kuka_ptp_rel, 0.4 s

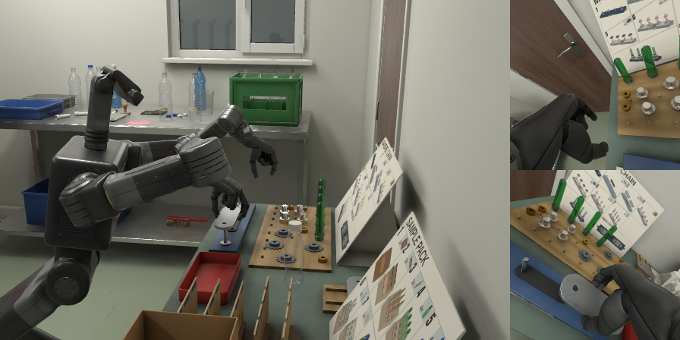R joints 123 22 -96 124 -104 97 -65, 424 -38 933, 1 0 -100, 97 -26 1, 51, tips 15 13 124, 24 79 125, 6 78 125, -10 43 56, -22 42 51. L joints 90 43 -54 107 51 -105 61, 565 228 978, 5 1 -100, -96 -26 -5, 27, tips 15 -18 125, 15 -76 125, 6 -43 75, -10 -40 66, -21 -39 59. Torso joints 178. Base. Camera 310 -1473 1475, 13 95 -27, 99 -13 1

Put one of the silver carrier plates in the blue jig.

R: PTP_REL {A1 -0.06, A2 -0.46, A3 -0.49, A4 -1.04, A5 0.30, A6 0.08, A7 -2.28}
R: GRIP(36.0)
L: GRIP(26.9)
